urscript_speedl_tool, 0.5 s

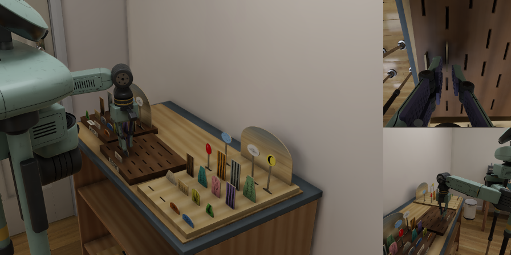R -223 698 1380, 0 100 0, 86 0 51, 14. Base. Camera 784, 0 42 91, 100 -1 0

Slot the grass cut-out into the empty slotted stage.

speedl(in_tool([-0.210, -0.003, -0.028, 0.01, 0.01, -0.03]), a=5)
rq_move(225)
set_base([0.000, 0.000, 0.000])
